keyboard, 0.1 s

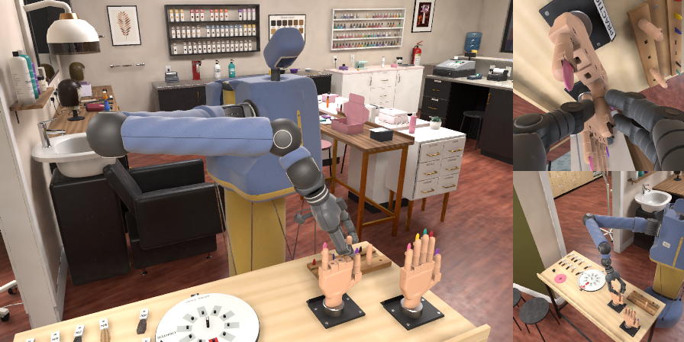R 233 556 860, 49 86 11, 13 -20 97, 14, tips 0 -14 177, 15 17 179, -15 27 178. Base. Camera 767, -1 36 93, 100 2 0

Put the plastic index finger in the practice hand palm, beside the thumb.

> x13
